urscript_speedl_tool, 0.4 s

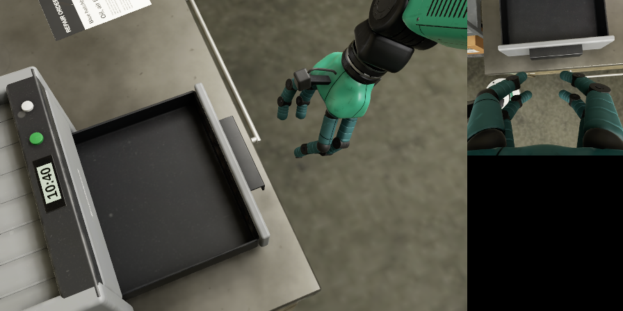R 96 710 362, -42 89 -16, -33 1 94, 52, tips 18 -36 146, 18 32 146, -18 32 146, -18 -32 146. Camera 1653, -1 91 41, 100 1 0

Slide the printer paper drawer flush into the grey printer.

speedl(in_tool([-0.035, 0.056, 0.132, 0.04, -0.07, -0.08]), a=5)
rq_move(156)
set_thumb([0.000, -0.002, 0.001])
set_index([0.000, 0.033, 0.007])
set_middle([0.000, 0.033, 0.007])
set_ring([0.000, -0.033, 0.007])
